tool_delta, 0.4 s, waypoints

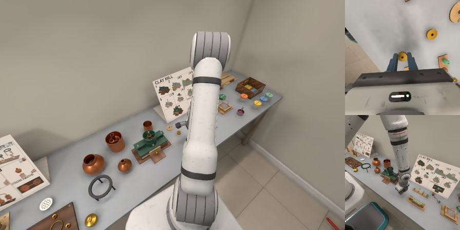R 113 745 513, 0 100 1, -32 -1 95, 25. Base. Camera 790, 0 73 69, 100 0 0

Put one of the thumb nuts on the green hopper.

R537514422500500446490 B500500500
